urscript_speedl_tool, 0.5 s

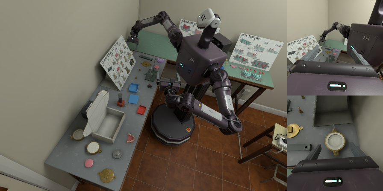R -53 992 1402, -21 74 -64, -95 0 30, 95. L 200 650 685, 0 7 100, 100 2 0, 110. Base. Camera 1039, 7 78 62, 100 -8 0

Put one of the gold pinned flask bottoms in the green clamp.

speedl(in_tool([0.000, -0.001, 0.069, 0.01, 0.00, 0.00]), a=5) # right
rq_move(35) # right
speedl(in_tool([0.000, 0.000, 0.000, 0.00, 0.00, 0.00]), a=5) # left
rq_move(0) # left
set_base([0.000, 0.000, 0.000])
